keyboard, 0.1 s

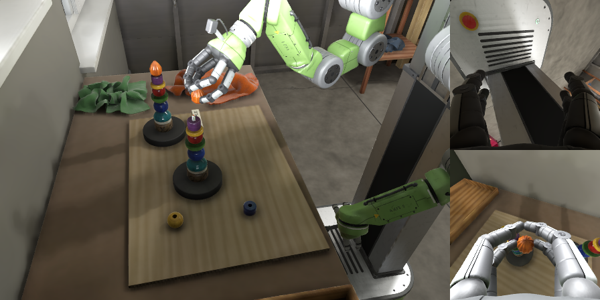R -67 416 677, -66 60 -46, -57 0 82, 0, tips 18 -7 144, 18 5 143, -18 21 146, -18 -21 146. L 422 982 712, 25 82 51, -18 -48 86, 126, tips 18 74 147, 18 -74 147, -18 -74 147, -18 74 147. Base. Camera 1489, 0 66 75, 100 0 0

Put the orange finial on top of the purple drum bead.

R> a2 s11 z3 index 0 0 1 ring 0 -1 0
